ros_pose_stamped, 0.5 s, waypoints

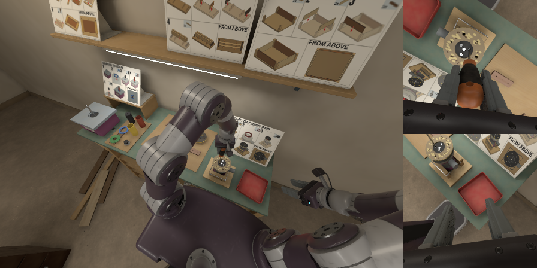R 324 -247 376, 33 47 -82, 81 -58 -1, 50. L 401 82 324, 1 0 -100, -34 94 0, 33. Base. Camera 9 29 977, 55 25 -79, 42 -91 0
right_pose: {position: {x: 0.3241, y: -0.2472, z: 0.3761}, orientation: {x: -0.848, y: -0.436, z: -0.266, w: 0.142}}
right_gripper: {position: 0.0503}
left_pose: {position: {x: 0.4007, y: 0.0819, z: 0.3236}, orientation: {x: -0.173, y: 0.985, z: 0.001, w: 0.005}}
left_gripper: {position: 0.0329}
base: {forward: 0.0000, left: 0.0000, turn_left: 0.000}

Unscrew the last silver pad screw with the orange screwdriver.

right_pose: {position: {x: 0.3243, y: -0.2470, z: 0.3761}, orientation: {x: -0.848, y: -0.436, z: -0.266, w: 0.142}}
left_pose: {position: {x: 0.4002, y: 0.0810, z: 0.3230}, orientation: {x: -0.661, y: 0.750, z: -0.004, w: 0.004}}
left_gripper: {position: 0.0004}
base: {forward: 0.0000, left: -0.0001, turn_left: 0.000}
